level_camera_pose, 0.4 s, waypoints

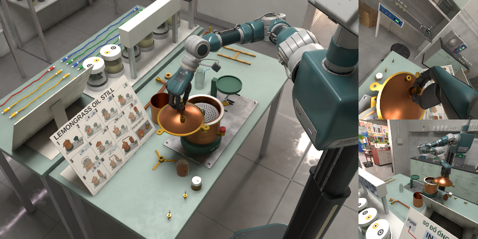R -4 940 964, 0 100 -1, -66 -1 -75, 14, tips 15 30 124, 24 58 126, 5 60 125, -10 42 56, -22 42 51. Base. Camera 1250, -1 73 69, 100 1 0
R499735491500600499434499425014t500500500i500500500m500500500r500500500l500500500 B500500500

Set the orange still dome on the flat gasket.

R511733504500600500474500404000t501517494i498492497m500492496l501500500
